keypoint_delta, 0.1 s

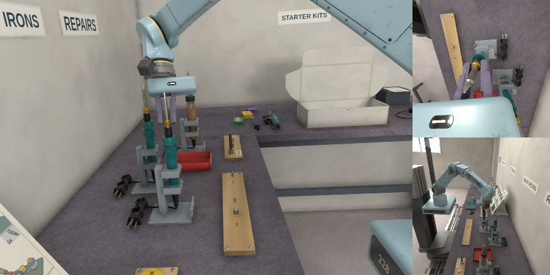R -105 167 658, 3 91 -42, -100 -1 -8, 16. Base. Camera 404, -2 31 95, 100 7 0

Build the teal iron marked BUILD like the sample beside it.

R520500501455500493471500515 B500500500
